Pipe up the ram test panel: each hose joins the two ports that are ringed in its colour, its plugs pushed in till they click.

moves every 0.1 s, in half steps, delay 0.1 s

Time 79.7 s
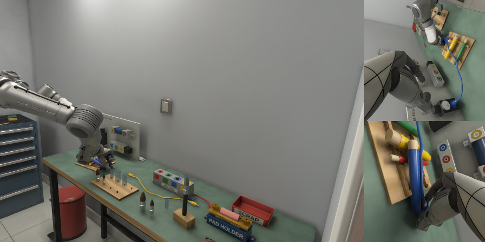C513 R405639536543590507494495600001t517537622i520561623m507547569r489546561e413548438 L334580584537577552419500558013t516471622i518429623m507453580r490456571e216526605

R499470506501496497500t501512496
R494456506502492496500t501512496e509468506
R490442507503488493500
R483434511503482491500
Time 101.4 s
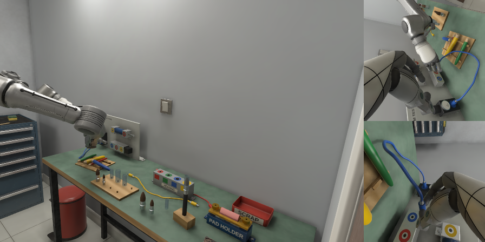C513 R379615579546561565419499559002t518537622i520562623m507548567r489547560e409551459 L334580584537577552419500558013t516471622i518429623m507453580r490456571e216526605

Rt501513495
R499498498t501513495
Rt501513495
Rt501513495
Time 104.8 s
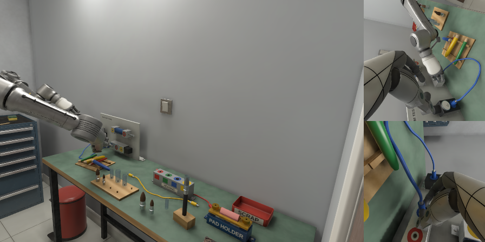C513 R386625591550560563422500562001t518538621i519562623m507548567r489547560e401562467 L334580583537577552419500558013t516471622i518429623m507453580r490456571e216526605

Rt502524489i504480489
Rt503527486i505477486
Rt504531483i506473482
R503498505t504532482i506472481
R504498507497500499500t504532482
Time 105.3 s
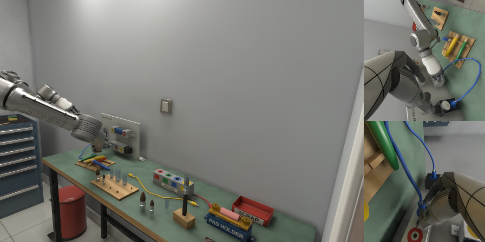C513 R386625591550560563422500562001t518538622i519562623m507548567r489547560e401562467 L334580584537577552419500558013t516471622i518429623m507453580r490456571e216526605

R508498509t504532482
R511498512t504532482
R511502512498502501500t504532482
R509504511t504532482
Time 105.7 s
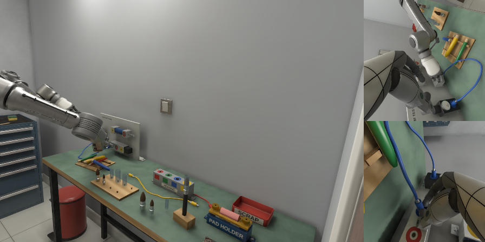C513 R386625592550561562422500562000t518539621i519561623m507548567r489547560e402561469 L334580583537577552419500558013t516471622i518429623m507453580r490456571e216526605

R509504511t504532483
R504502507t503525487i505477484
Rt503525487
Rt499496504i499502504m500499513r500496511
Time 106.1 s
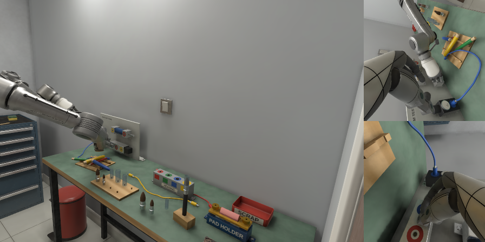C513 R388626594550562561422500563000t519546619i520555620m507548567r489547560e401561470 L334580584537577552419500558013t516471622i518429623m507453580r490456571e216526605

Rt499499503i499500503
Rt500500502
Rt500504499i501495498m500500502
R500500500t502518492i504483489m500500498r500501498
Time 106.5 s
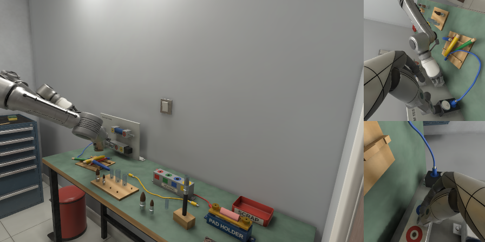C513 R387626594550562561422500563000t519544622i520557623m507547580r489543571e401561470 L334580584537577552419500558013t516471622i518429623m507453580r490456571e216526605

Rt503528484i506473480m500500496r500500497
R499498498t504531482i507472477r500500497
Rt504530482m500500497r500500497
Rt504530482m500500497r500500497
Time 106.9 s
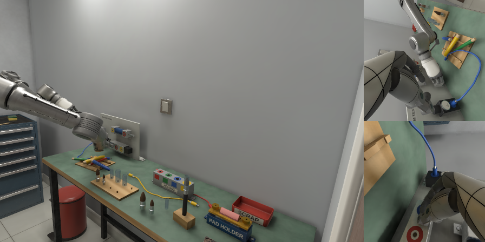C513 R387626594550562561422500563000t519546621i520555623m507547576r489543568e401561470 L334580584537577552419500558013t516471622i518429623m507453580r490456571e216526605

Rt504529482r500500497
R496496493t505521488i505479484m500500499r500500499
R490492485t501502497i501498495m500500502r500500503
R487490473498500504500t497485501i498515501m499500506r500500506
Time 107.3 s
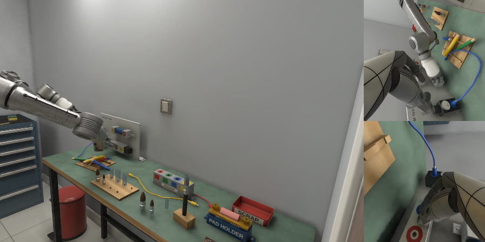C513 R387626594550562561422501563000t519546621i520555622m507547574r489543565e401561470 L334580584537577552419500558013t516471622i518429623m507453580r490456571e216526605

R489488462494500509500t497482502i498519502
R500492452489502517500m500499503
R512498446483504525500t499493501m500500502
R518500445479504530500t500499500m500500501
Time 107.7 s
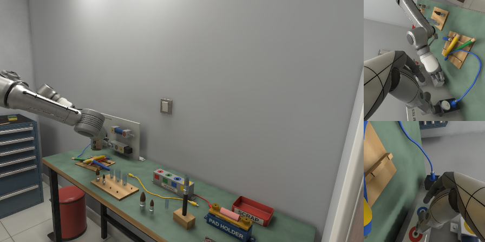C513 R385624586546567558423498563014t516530622i518572624m507547579r489543571e405555466 L334580584537577552419500558013t516471622i518429623m507453580r490456571e216526605

R521500445478504532500i499500500
R522504447479504530500i500499500
R521510448483504528500
R513522458487502520500i500499500
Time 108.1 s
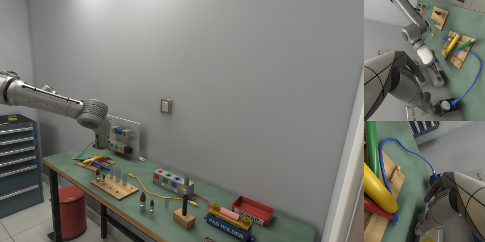C513 R389626574531584546426491566016t516529622i518574624m507547580r489543571e411544461 L334580584537577552419500558013t516471622i518429623m507453580r490456571e216526605

R506534470492500510500i500499500
R502538482496500505500t500501500
R499536488498498501500i500499500
R497528495i500499500
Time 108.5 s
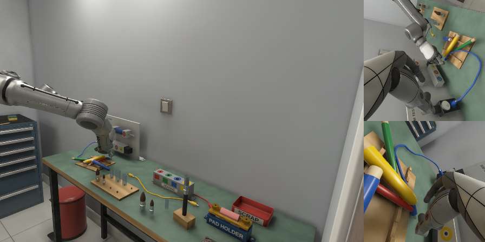C513 R391633567522589540428488568015t516529622i518573624m507547580r489543571e411545458 L334580584537577552419500558013t516471622i518429623m507453580r490456571e216526605

R494520499500498500500
R494510502500496500500
R491506504500494500500
R487502506500492500500
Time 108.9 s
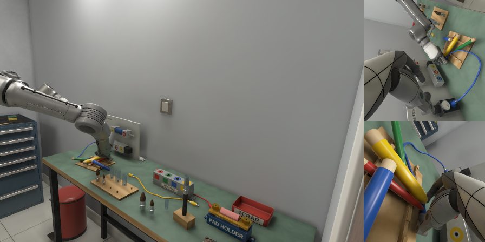C513 R390637567521589540426488566014t516529622i518572624m507547580r489543571e410549458 L334580584537577552419500558013t516471622i518429623m507453580r490456571e216526605

R487502509500492500500
R488502508500494500500
R492502506500496500500t500501501
hold
